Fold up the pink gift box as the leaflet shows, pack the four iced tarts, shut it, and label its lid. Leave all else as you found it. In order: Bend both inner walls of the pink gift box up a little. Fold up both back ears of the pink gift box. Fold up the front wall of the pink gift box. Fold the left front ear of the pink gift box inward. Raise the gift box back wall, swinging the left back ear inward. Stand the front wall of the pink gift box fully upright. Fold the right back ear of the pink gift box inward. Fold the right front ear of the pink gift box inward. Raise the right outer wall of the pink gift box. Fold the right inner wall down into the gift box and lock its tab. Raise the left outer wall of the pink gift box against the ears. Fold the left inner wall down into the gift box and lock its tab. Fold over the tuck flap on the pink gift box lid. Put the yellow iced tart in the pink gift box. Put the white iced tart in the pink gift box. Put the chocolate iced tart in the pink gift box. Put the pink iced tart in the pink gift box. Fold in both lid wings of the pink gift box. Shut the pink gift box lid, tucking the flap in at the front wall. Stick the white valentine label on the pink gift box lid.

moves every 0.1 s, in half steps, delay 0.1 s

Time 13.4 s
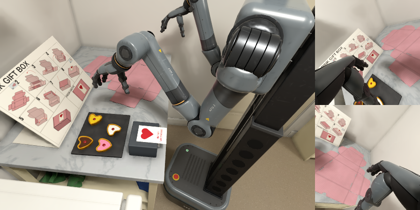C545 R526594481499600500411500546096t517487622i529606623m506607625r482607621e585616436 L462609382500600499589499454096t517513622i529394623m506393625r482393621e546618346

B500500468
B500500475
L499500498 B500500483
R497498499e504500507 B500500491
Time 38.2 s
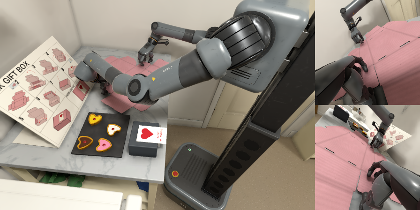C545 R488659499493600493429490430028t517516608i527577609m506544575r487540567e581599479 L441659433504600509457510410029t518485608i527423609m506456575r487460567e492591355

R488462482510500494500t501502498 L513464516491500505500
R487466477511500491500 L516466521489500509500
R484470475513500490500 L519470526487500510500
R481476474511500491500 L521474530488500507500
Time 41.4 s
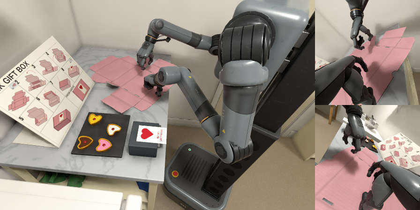C545 R490642463500600500442500419028t517516608i527577609m506544575r487540567e587606472 L503648420494600508560510420028t518485608i527423609m506456575r487460567e565613321

R488530479 L530522525500462500500e509504520
R488532482 L519528517501468502500e492506511
R488532482 L508538510501480502500e476506498
R490524487 L501536502500492500500e475502491
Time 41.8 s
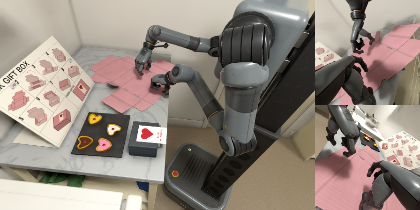C545 R487649459500600500442500419028t517516608i527577609m506544575r487540567e586607470 L509653426492599506579510440028t518485608i527423609m506456575r487460567e568614326

R494510494 L499518498e484500493
hold
R502500499 L502500499
hold
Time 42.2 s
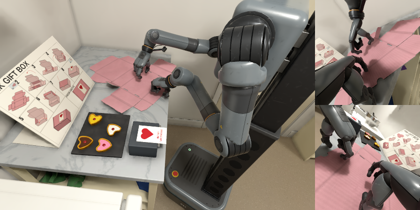C545 R486652457500600500442500419028t517516608i527577609m506544575r487540567e585607469 L509657426492599506581510443028t518485608i527423609m506456575r487460567e564614325

hold
hold
Rt500498503i500503505m500500504r500500501
Rt500491511i501512513m500503520r500499513
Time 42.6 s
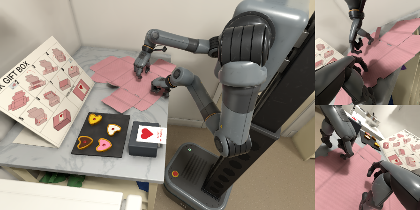C545 R486652457500600500442500419028t517516608i527577609m506544575r487540567e585607469 L510657426492599506581510442028t518485608i527423609m506456575r487460567e564614325

Rt499481515i502523515m500524542r500508537 L500500500
Rt500475511i502524509m500555545r497544552
Rm500554530r495561542
Rm500538509r496553519
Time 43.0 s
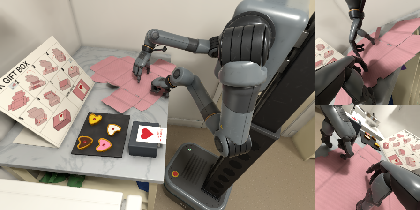C545 R486652457500600500442500419079t517494623i529603624m506577622r486560614e585607469 L510657426492599506581510442028t518485608i527423609m506456575r487460567e564614325

Rt500496499i500502500m500519500r497531501
Rr499514498
Rm500506500
R499508503500498500500
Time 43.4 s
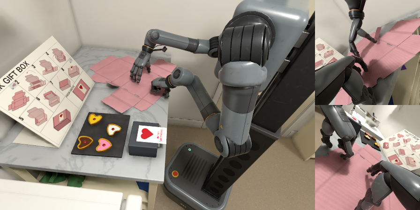C545 R486652457500600500442500419096t517488622i529605624m506606625r482605622e585607469 L510657426492599506581510442028t518485608i527423609m506456575r487460567e564614325

R497522506
R497532506
R499534503
R503534501
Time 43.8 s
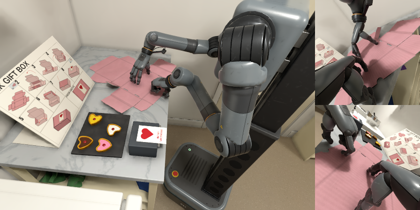C545 R485656458499600499443499418096t517488622i529605624m506607624r482606621e584606468 L510657426491599506581510442028t518485608i527423609m506456575r487460567e564614325

R504538500
R508538498
R513540495
R518540492
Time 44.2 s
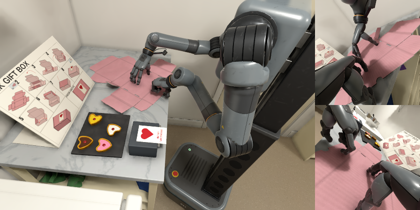C545 R485656458496600498442496418096t516486622i529605624m506606623r482606621e585607468 L510657426491599506581511442028t518485608i527423609m506456575r487460567e564614325

R522542490m500501502
R523542487t503501500
R522542490t505501501i500502499m500501503
R520542491t507502501m500500503
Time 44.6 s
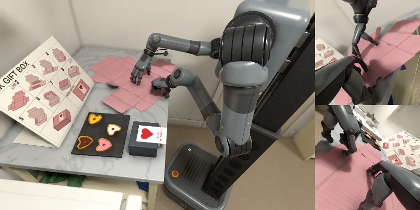C545 R486656457495600499441496419096t512486621i529605624m506608623r482606621e587608467 L510657426491599506581511442028t518485608i527423609m506456575r487460567e564614325

Rt509503502
R517542490t510502502i500503499m500499503
Rt511503502
Rt511503502i500504499m500498503
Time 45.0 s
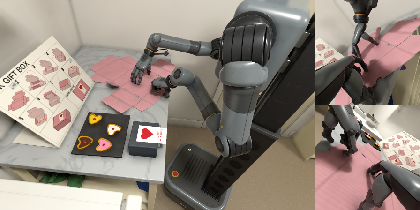C545 R487656457494600498442495419096t513486621i529605624m506608624r482606621e588608467 L510657426491599506581511442028t518485608i527423609m506456575r487460567e564614325

Rt511503502i500501500 L498504501
Rt512503501 L497510504
Rm500497502 L498512505
Rt511504502 L498514505500498500500
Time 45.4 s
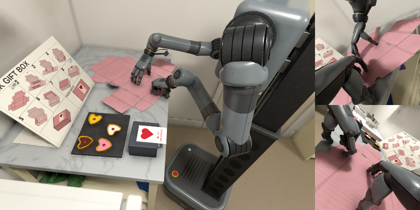C545 R487656457494600498442495419096t516486621i529606623m506608625r482606621e588608467 L510659426491599506581511442028t518485608i527423609m506456575r487460567e564614325

Rt510504502 L500512504
Rt509504502 L499508503
Rt509505502 L495508503
Rm500496502 L491508505
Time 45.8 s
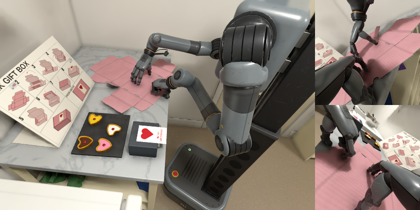C545 R487656457494600499442495419096t518485621i529607623m506609624r482606621e588608467 L510660427491599506582511443028t517484608i527423609m506456575r487460567e565614326

L488506507
Rt507506502m500495503 L485506506
Rt506506502 L483506507
R516544496 L483506510t500499500
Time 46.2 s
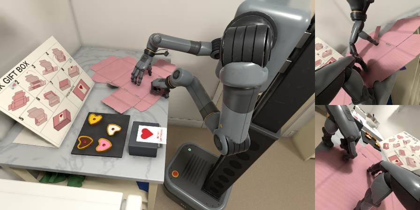C545 R487656457495600499442496419096t519486622i529607623m506609624r482606621e588608467 L509660428492599506582510443030t517486608i527423609m506456575r487460567e564615327

Rt505506502m500494503 L481506511t500497500
R513544495t505506502 L479506512
Rm500492502 L477504513t501495499
R511546496t505506502 L479504512t501493498
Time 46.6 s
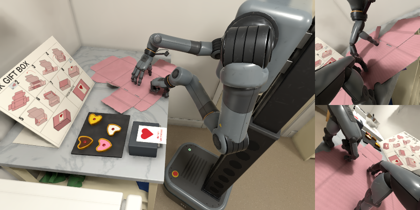C545 R487656457494600499442496419096t518486622i529607623m506610625r482606621e588608467 L509659428492600505582510443033t517489609i527423609m506456575r487460567e563615329

R511548496m500491502 Lt501492497
Rt505507502m500491503 Lt501490497
Rm500490503 Lt501490496
L481504511t501489496
Rt505508502m500489503 Lt501488495
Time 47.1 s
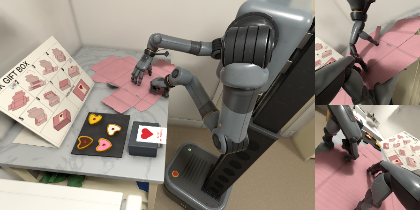C545 R487656457495600499442496419096t518486621i529607623m506610624r482606621e587608467 L509659428492600505582509443033t517489609i527423609m506456575r487460567e563616329

Rt505509503 L479502512t501488495
Rm500488504 L479488512500500500500t501488494e475504500
Rt505510503 L477474513499500498500t501488494e456506499
Rt505510503 L473464517496500493500t501489493e444508511
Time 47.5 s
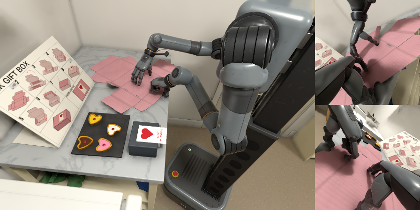C545 R487656456495600499442496419096t517486621i529607623m506609624r482606621e587608467 L509658428493600504582508443029t517486610i527423609m506456575r487460567e561616328

R512548498t505511503m500487503 L470464521492500486500t501490493e435510527
R511548496m500487503 L465466524489502484500e429510537
Rt505512503m500486503 L460470527489502484500t501491493e429506542
Rm500486504 L458476528490500487500t501493494e443502541
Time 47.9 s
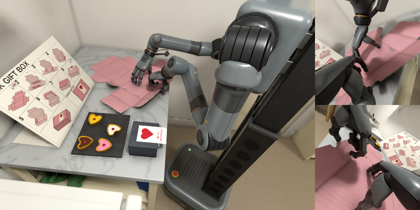C545 R487656456494600499441496419096t517486621i529607623m506609624r482606621e588608467 L507650429503600497582496443026t517482607i527423609m506456575r487460567e550617332

Rt506513504m500486504 L460484527495500491500e451500532
Rt506514504m500485504 L470488519499500498500t501499498e465500515
Rt505515504 L478484505503500505500t501502500
Rt505514504 L497474474511500516500t500507503
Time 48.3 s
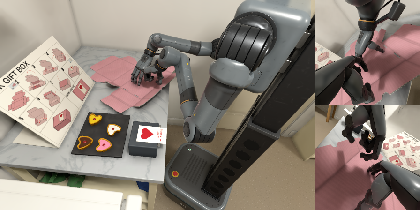C545 R487656456495600498442495419096t518485621i529607623m506609624r482606621e588608467 L501645433507600495582492443019t518475603i527423609m506456575r487460567e540617338

R513546499 L511470446518500524500t499508504
R512544498m500484503 L507480443520500528500t499507503
R512544498t504512503 L493496454521498530500
Rm500483503 L486506462521498530500t500502501
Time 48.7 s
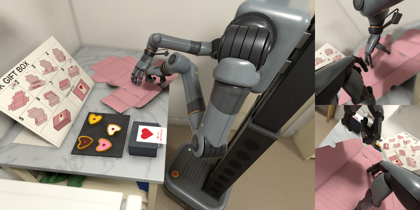C545 R487656456495600498442496419096t518486622i529607623m506609624r482606621e587608467 L502639424488599508581514443027t517483607i527423609m506456575r487460567e544615323

Rt503512503 L483512466521500530500
L477526467518500524500
Rt503512503 L475540471512500518500e510474456
Rt503511503m500483504 L480530484506502510500
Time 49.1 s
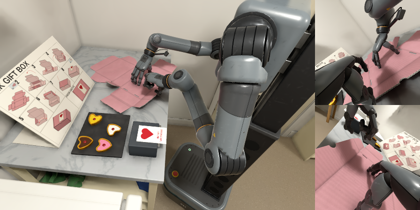C545 R487656456495600498442496419096t518485621i529607623m506608624r482606621e587608467 L497643416469593521576537447028t517484608i527423609m506456575r487460567e550609308

L489514497
Rt502510502
Rt502509502m500483503
hold
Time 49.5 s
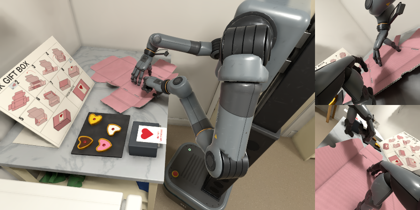C545 R487656456495600498442495419096t517486621i529607623m506608625r482606621e588608467 L496645415467591523575541447028t517484608i527423609m506456575r487460567e550607304

Rt502507501m500482503
Rt502506501m500481503 L495502503
L493504504
hold
Rt501506501m500481503 L493504504
Rm500481503
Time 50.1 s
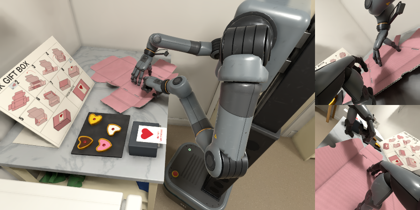C545 R487656456495600498442496419096t517485621i529607623m506608624r482606621e588608467 L496646415467591523575541447028t517484608i527423609m506456575r487460567e550607305

hold
Rm500480503
hold
hold
L497502502
hold
Rm500480503
hold
Rt500506501
hold
Rm500480503
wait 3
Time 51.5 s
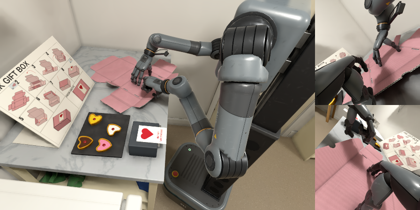C545 R487656456495600498441496419096t517486621i529607623m506607624r482606621e588608467 L496646415467591523575541447028t517484608i527423609m506456575r487460567e550607305

hold
Rm500480503
hold
hold
hold
hold
hold
Rt499506501
hold
hold
hold
hold
Rm500479503
Rm500479504
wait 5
Rm500479503
hold
hold
hold
hold
Rm500479502
hold
hold
hold
Li500500501
Lt500502505i500495507m500500507r500500502
Lt500510512i501485514m500492527r500500518
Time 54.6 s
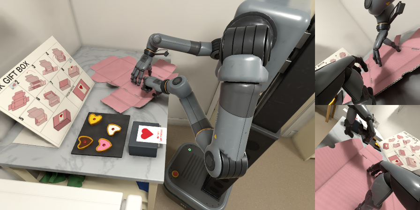C545 R487656456495600498441496419096t517486620i529607623m506607624r482606621e588608467 L496646415467591523575541447028t517484608i527423609m506456575r487460567e550607305

R515544503 Lt499521514i502476513m500466545r500486542
Lt500525509i502478507m500444542r497454552
Rm500481502 Lm500449523r495440537
Lm500470507r496451515
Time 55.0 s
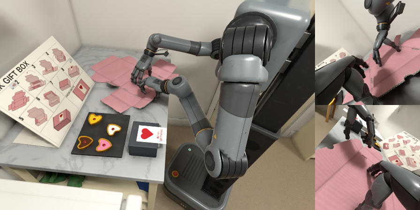C545 R487656456495600498441496419096t517486621i529607623m506607624r482606621e588608467 L495646415467591523575540447083t517506623i529397624m506417624r486436617e550607305

Rm500481503 Lt500503500i500498500m500484500
Lt500502500r499487498
Lm500495499r499492498
L496514500
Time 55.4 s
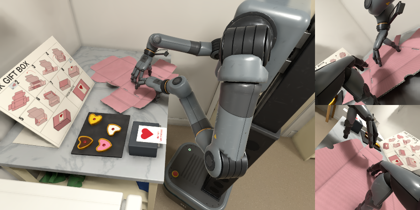C545 R487656456495600498441496419096t517487621i529607623m506607624r482606621e588608467 L495646415467591523575541447096t517513622i529393623m506394625r482397622e550607305

L492530498502504499500t500499500i500501500m500501499r500499499
R514544501 L481526506t500497501i500502501m500501500
Rt500505501 L468506520t500499500i500503501r500501500
L463480528t500497501i500503501m500503500r500503500
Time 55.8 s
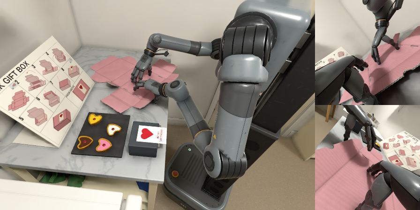C545 R487656456495600499441496419096t517487621i529607623m506607624r482606621e588608467 L493649416467591524574541446096t517511622i529395624m506394625r482395621e549607305

L465462524497500499500t500494502i500503501m500501500r500502500
L464462522495500496500i500504500m500505500r500505500
L462476526494500494500t500487504i500503501m500500501r501506500
Rt501505501 L458488528492500490500t500480505i500507502m500503501e451510532
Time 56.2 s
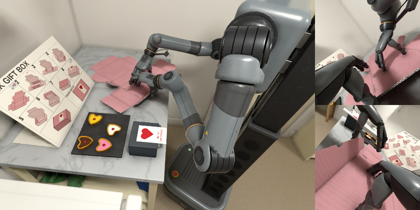C545 R487656456495600499441496419096t516487621i529607623m506607624r482606621e588608467 L487642420470592523575538445096t517514621i528400625m506397625r482398621e543609309

L454494532491500489500t501471505i499511503m500504501e445508537
L451504534492500490500t501469504i499513502m500506500
Rt502505501 L448512538493500492500t501468501i499513502m500507500
L450522537t501481500i500505500m500503500
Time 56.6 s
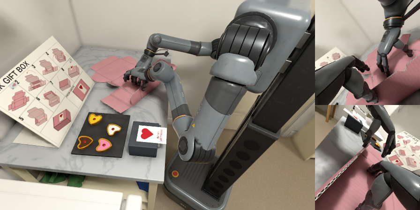C545 R487656456495600499441496419096t516487621i529607623m506607624r482606621e588608467 L479642426477596517577529444071t517494626i527412628m506402626r483402621e533611317

Rm500482503 L452532533t501491499i500499499r500502500
L467530523t501503499i501495498m500498499
Lt501497499i501496498m500499499r500503500
R511546503 L511510487t502491499i500500499m500501499r500503500
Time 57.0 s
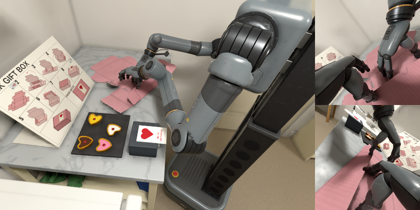C545 R488656456495600499442496419096t515488621i529607623m506604625r482606621e588608467 L473644431478596516577528443069t515493625i527412627m506403625r483404621e527612324

Rt504504501m500486503 L545494461t502487499i500503500m500503500r500503500e538494449
R509548504m500488503 L562490438506498506500t502488499i500506500m500506500r500505500e557486422
R509546504t504504501m500490504 L560500423509498511500t501492498i499508499m500508500r501508500
Rm500491504 L527522416510500513500t500498499i500505499m500507500r501510500
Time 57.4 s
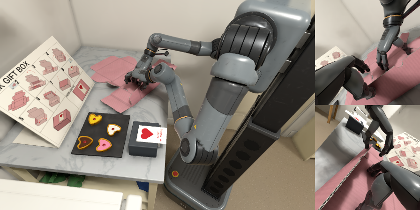C545 R488656456495600498443496418096t516488621i529607623m506602625r482606621e588608467 L483642422475595519577531444053t518481624i527416626m506407625r483408621e534610315

R509544504m500492504 L485538415511500515500t499511500i501494499m500501500r500502500
Rm500493503 L453544437509500511500i500497499m500504500r500503500
Rt504503501m500494503 L438540471507500508500t499509500i500500499m500506500r500502500
Rm500495503 L435526506i500503500e471506514
